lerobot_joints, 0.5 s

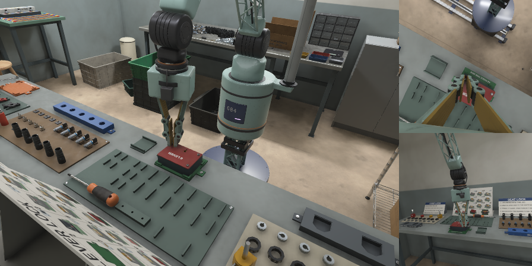R joints -2 33 114 0 34 161, 716 20 915, 0 0 -100, -36 93 0, 7. Torso joints 69. Base. Camera 1243 420 1386, -72 -41 -56, -52 85 5
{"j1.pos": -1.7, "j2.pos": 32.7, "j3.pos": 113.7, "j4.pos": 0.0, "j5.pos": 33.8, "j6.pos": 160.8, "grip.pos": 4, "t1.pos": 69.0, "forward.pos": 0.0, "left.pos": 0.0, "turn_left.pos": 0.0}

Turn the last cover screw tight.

{"j1.pos": -1.7, "j2.pos": 32.5, "j3.pos": 113.7, "j4.pos": -0.1, "j5.pos": 33.8, "j6.pos": 114.5, "grip.pos": 13, "t1.pos": 69.0, "forward.pos": 0.0, "left.pos": 0.1, "turn_left.pos": 0.0}
